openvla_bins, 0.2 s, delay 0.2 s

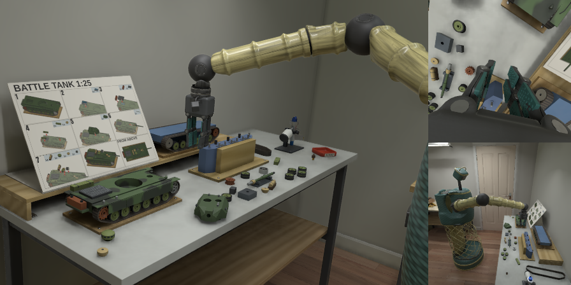R -53 -5 1383, -8 96 27, -89 -18 41, 29. Camera 512, 7 -96 -26

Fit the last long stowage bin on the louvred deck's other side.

156 122 153 127 122 126 67
